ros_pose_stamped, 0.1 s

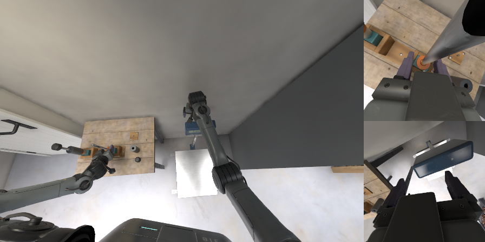R 552 -12 203, 0 0 -100, 0 -100 0, 94. L 280 494 125, 56 36 -75, 54 -84 0, 50. Base. Camera 215 8 967, 36 5 -93, 15 -99 0
right_pose: {position: {x: 0.5520, y: -0.0125, z: 0.2034}, orientation: {x: 1.000, y: 0.000, z: 0.000, w: 0.000}}
right_gripper: {position: 0.0940}
left_pose: {position: {x: 0.2795, y: 0.4941, z: 0.1246}, orientation: {x: -0.897, y: -0.261, z: -0.342, w: 0.100}}
left_gripper: {position: 0.0496}
base: {forward: 0.0000, left: 0.0000, turn_left: 0.000}

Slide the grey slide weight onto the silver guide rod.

right_pose: {position: {x: 0.5520, y: -0.0126, z: 0.2038}, orientation: {x: 1.000, y: 0.000, z: 0.000, w: 0.000}}
left_pose: {position: {x: 0.2741, y: 0.4898, z: 0.1257}, orientation: {x: -0.897, y: -0.262, z: -0.342, w: 0.100}}
base: {forward: 0.0000, left: 0.0001, turn_left: 0.000}
